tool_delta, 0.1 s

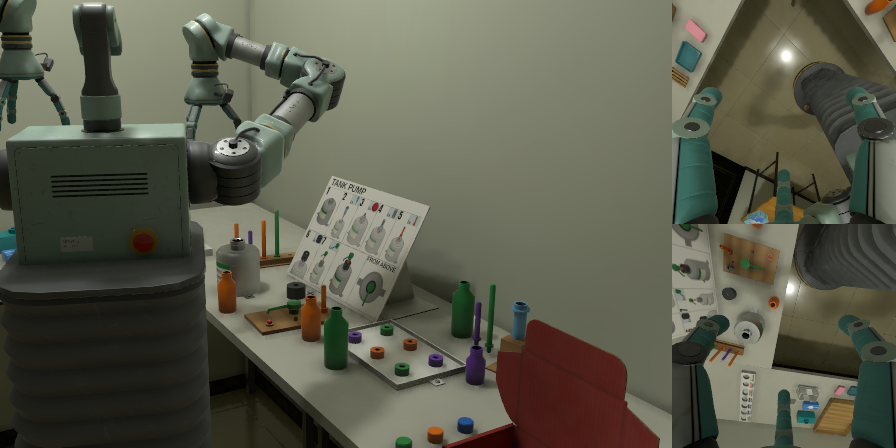R -287 274 1694, 0 100 0, -98 0 -19, 133, tips 0 -75 147, 64 37 147, -64 37 147. L -659 215 1606, 0 100 0, 98 0 19, 142, tips 0 82 147, 71 -41 147, -71 -41 147. Base. Camera 687, 0 26 97, 100 -1 0

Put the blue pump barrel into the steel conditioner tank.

R489452511500500497484t500508499i491495499m509495499 L500500500500500500500
